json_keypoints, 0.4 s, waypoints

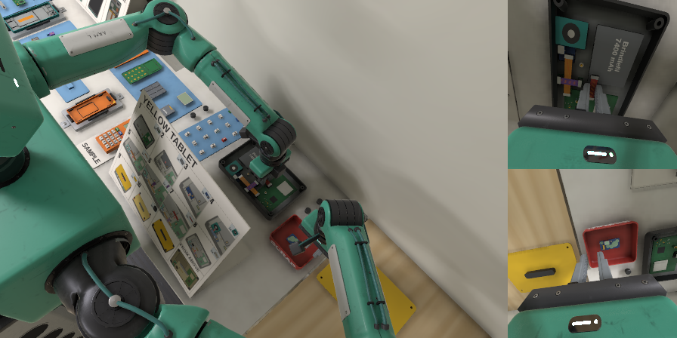R 477 -354 80, -1 0 -100, 0 100 0, 20. L 540 -116 24, -1 0 -100, 100 1 -1, 11. Base. Camera 114 -391 948, 40 30 -87, 74 -66 11
{"right": {"points": [477.9, -354.3, 200.0, 476.4, -374.1, 79.9, 476.6, -334.1, 80.0]}, "left": {"points": [540.8, -115.9, 143.6, 555.4, -115.9, 23.5, 524.4, -116.0, 23.7]}, "base": [0.0, 0.0, 0.000]}

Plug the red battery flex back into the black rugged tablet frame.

{"right": {"points": [477.9, -354.5, 199.9, 476.5, -374.2, 79.8, 476.7, -334.3, 79.9]}, "left": {"points": [540.7, -116.1, 143.6, 562.8, -116.3, 23.4, 516.9, -116.5, 23.8]}, "base": [0.1, 0.0, 0.000]}
